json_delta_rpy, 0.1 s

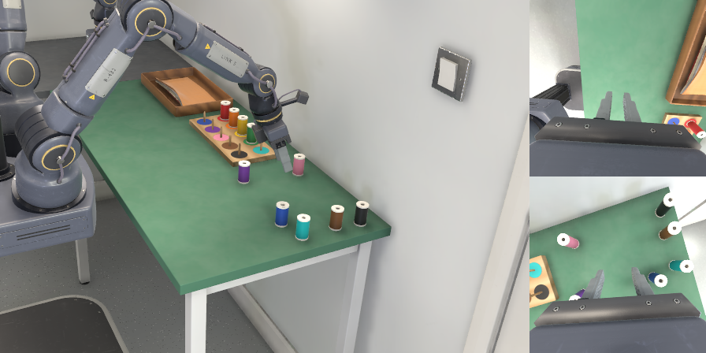R 582 -283 894, 35 -7 -94, -21 -98 -1, 50. L 351 349 933, 0 0 -100, 100 0 0, 20. Base. Camera -162 -1472 1617, 44 76 -48, 88 -48 6

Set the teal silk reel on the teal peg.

{"right": {"position": {"x": -4.7, "y": -20.2, "z": -1.3}, "rotation": {"roll": 0.0, "pitch": 0.2, "yaw": -1.7}}}
